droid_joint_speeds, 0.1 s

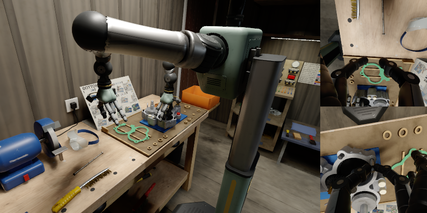R joints 87 14 -109 116 -70 -13 105, 366 -5 134, 1 6 -100, 7 100 7, 2, tips 0 -13 145, 23 77 145, 0 7 146, -23 78 145. L joints 115 64 -124 115 -75 5 -42, 452 366 231, 0 0 -100, 100 -1 0, 21, tips 0 20 145, 23 -101 131, 0 -18 146, -23 -102 129. Torso joints 921. Base. Camera -198 833 632, 54 -74 -40, -80 -60 4

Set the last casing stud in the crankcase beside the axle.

[0.21, -0.08, -0.09, 0.16, 0.01, -0.01, 2.14, 1.00, 0.000, 0.000, 0.000, 0.000, 0.000, 0.000, 0.000, 0.000, 0.000, 0.000, 0.000, 0.000, 0.08, 0.01, 0.03, 0.03, -0.09, 0.07, 0.01, 0.83, 0.000, 0.000, 0.000, 0.000, 0.000, 0.000, 0.000, 0.000, 0.000, 0.000, 0.000, 0.000, -0.039, 0.000, 0.000, 0.00]
